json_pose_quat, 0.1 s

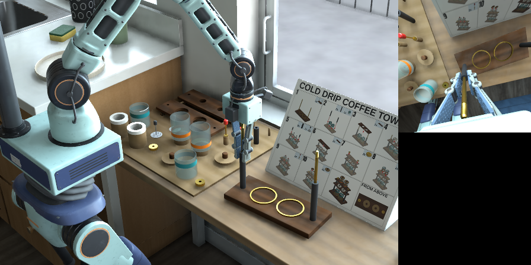R 397 -260 882, 0 0 -100, 0 -100 0, 17. Base. Camera -690 -1292 1881, 57 63 -53, 73 -69 -4
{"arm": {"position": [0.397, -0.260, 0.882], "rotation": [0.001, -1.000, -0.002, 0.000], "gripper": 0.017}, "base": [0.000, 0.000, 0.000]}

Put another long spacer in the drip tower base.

{"arm": {"gripper": 0.030}}
